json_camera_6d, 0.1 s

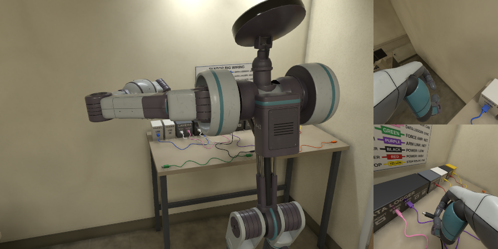R 307 8 1946, -13 83 55, 84 -20 50, 0, tips 24 47 133, 28 66 135, 9 56 78. L -248 -31 1765, 3 81 59, 100 1 -5, 4, tips 24 -41 133, 27 -76 136, 8 -54 93. Base. Camera 817, -2 -93 -36
{"right": {"position": [0.307, 0.008, 1.946], "rotation": [-0.520, -0.529, 0.671, 0.844, -0.197, 0.499], "gripper": 0.000, "thumb": [0.024, 0.047, 0.133], "index": [0.028, 0.066, 0.135], "middle": [0.009, 0.056, 0.078]}, "left": {"position": [-0.248, -0.031, 1.765], "rotation": [0.047, -0.589, 0.806, 0.999, 0.006, -0.054], "gripper": 0.004, "thumb": [0.024, -0.041, 0.133], "index": [0.027, -0.076, 0.136], "middle": [0.008, -0.054, 0.093]}, "base": [0.000, 0.000, 0.000]}

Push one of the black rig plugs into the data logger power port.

{"right": {"position": [0.350, 0.001, 1.980], "rotation": [-0.389, -0.551, 0.738, 0.917, -0.158, 0.365], "gripper": 0.000, "thumb": [0.025, 0.050, 0.131], "index": [0.029, 0.063, 0.133], "middle": [0.009, 0.055, 0.083]}, "left": {"position": [-0.248, -0.030, 1.765], "rotation": [0.047, -0.588, 0.807, 0.999, 0.006, -0.054], "gripper": 0.004, "thumb": [0.025, -0.040, 0.133], "index": [0.027, -0.076, 0.135], "middle": [0.008, -0.055, 0.093]}, "base": [0.000, 0.000, 0.000]}
